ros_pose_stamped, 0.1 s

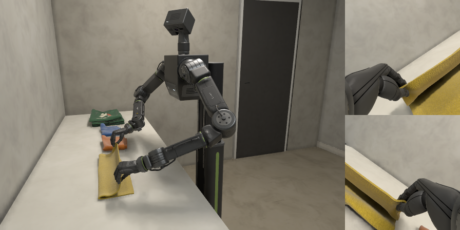R 451 -76 877, 41 27 -87, 88 12 45, 0, tips 12 34 104, 19 44 106, 3 41 106, -11 38 102, -23 40 92. L 452 329 877, 39 -32 -86, -88 13 -45, 0, tips 11 -32 105, 18 -43 106, 4 -42 106, -10 -38 102, -23 -40 92. Base. Camera 490 1268 1372, -27 -93 -24, -96 28 -2
right_pose: {position: {x: 0.4513, y: -0.0761, z: 0.8767}, orientation: {x: 0.617, y: 0.745, z: 0.241, w: 0.073}}
right_gripper: {position: 0.0000}
right_thumb: {thumb_x: 0.0116, thumb_y: 0.0338, thumb_z: 0.1042}
right_index: {index_x: 0.0185, index_y: 0.0435, index_z: 0.1059}
right_middle: {middle_x: 0.0029, middle_y: 0.0411, middle_z: 0.1064}
right_ring: {ring_x: -0.0107, ring_y: 0.0379, ring_z: 0.1021}
right_little: {little_x: -0.0229, little_y: 0.0398, little_z: 0.0915}
left_pose: {position: {x: 0.4516, y: 0.3293, z: 0.8769}, orientation: {x: -0.606, y: 0.751, z: -0.257, w: 0.055}}
left_gripper: {position: 0.0000}
left_thumb: {thumb_x: 0.0115, thumb_y: -0.0322, thumb_z: 0.1051}
left_index: {index_x: 0.0182, index_y: -0.0433, index_z: 0.1056}
left_middle: {middle_x: 0.0039, middle_y: -0.0423, middle_z: 0.1062}
left_ring: {ring_x: -0.0103, ring_y: -0.0380, ring_z: 0.1021}
left_little: {little_x: -0.0234, little_y: -0.0400, little_z: 0.0922}
base: {forward: 0.0000, left: 0.0000, turn_left: 0.000}

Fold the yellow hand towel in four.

right_pose: {position: {x: 0.4516, y: -0.0766, z: 0.8987}, orientation: {x: 0.620, y: 0.747, z: 0.233, w: 0.067}}
right_thumb: {thumb_x: 0.0195, thumb_y: 0.0731, thumb_z: 0.0776}
right_index: {index_x: 0.0149, index_y: 0.0188, index_z: 0.0920}
right_middle: {middle_x: 0.0049, middle_y: 0.0273, middle_z: 0.0975}
right_ring: {ring_x: -0.0106, ring_y: 0.0388, ring_z: 0.1025}
right_little: {little_x: -0.0226, little_y: 0.0400, little_z: 0.0912}
left_pose: {position: {x: 0.4513, y: 0.3291, z: 0.8990}, orientation: {x: -0.607, y: 0.752, z: -0.253, w: 0.047}}
left_thumb: {thumb_x: 0.0187, thumb_y: -0.0742, thumb_z: 0.0776}
left_index: {index_x: 0.0152, index_y: -0.0204, index_z: 0.0928}
left_middle: {middle_x: 0.0043, middle_y: -0.0280, middle_z: 0.0976}
left_ring: {ring_x: -0.0103, ring_y: -0.0386, ring_z: 0.1021}
left_little: {little_x: -0.0235, little_y: -0.0399, little_z: 0.0922}
